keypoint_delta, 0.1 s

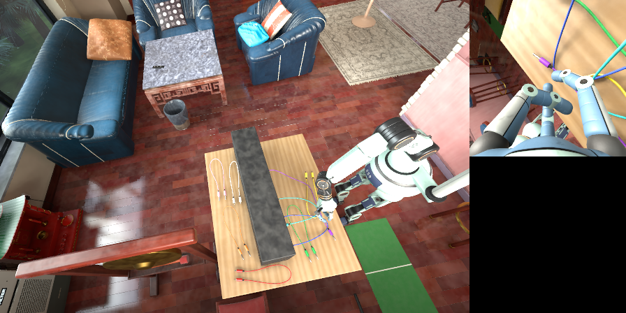R 391 1181 278, 18 81 -56, -25 59 77, 24, tips 0 29 102, 13 8 146, -13 8 147. Base. Camera 1254, -8 86 51, 100 9 0

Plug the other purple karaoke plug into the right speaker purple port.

R502516489510500504509496495t500500500i499500500m500500500
